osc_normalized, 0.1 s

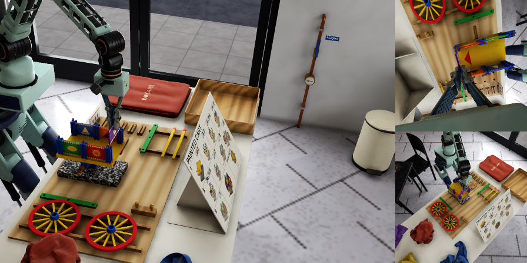R 509 -241 236, 0 0 -100, -100 0 0, 3. Base. Camera 955 -1403 1070, -12 81 -57, 98 19 7

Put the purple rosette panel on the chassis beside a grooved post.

[0.000, 0.000, -0.006, 0.000, 0.000, 0.000, 1.00, 0.000, 0.000, 0.000]
